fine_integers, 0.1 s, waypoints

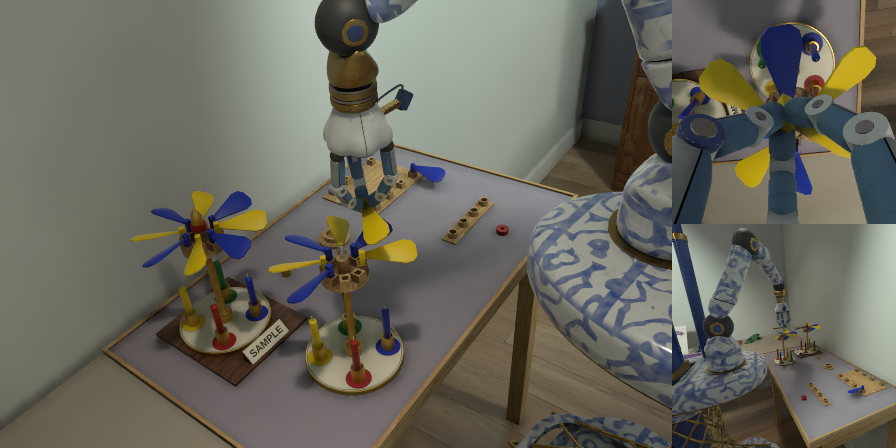R 376 281 274, 3 -3 -100, -85 52 -4, 2, tips 0 -7 146, 9 4 146, -10 4 147. Base. Camera -152 776 761, 62 -52 -59, -69 -71 -10
37645,28068,27439,-15337,27285,-630,227,0,-671,14580,905,352,14642,-1009,430,14665,0,0,0

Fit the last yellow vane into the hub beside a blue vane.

35089,34469,25921,-14342,27770,-612,0,0,-181,14262,-201,-52,14040,39,24,14124,-46,-26,8
